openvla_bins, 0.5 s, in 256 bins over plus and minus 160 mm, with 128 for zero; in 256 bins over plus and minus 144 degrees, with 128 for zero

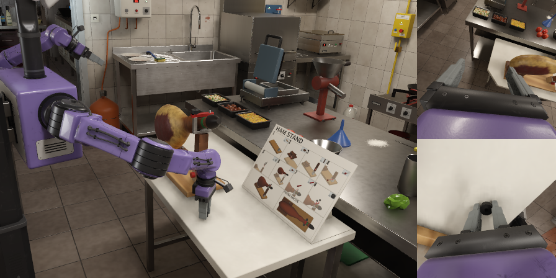R -14 269 1337, -5 92 38, -32 35 -88, 27. L -530 -374 1743, 63 38 68, 60 33 -73, 94. Base. Camera 774, 4 -92 -38

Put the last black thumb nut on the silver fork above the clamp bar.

126 84 109 128 123 126 45 128 128 128 128 128 128 254 128 128 128
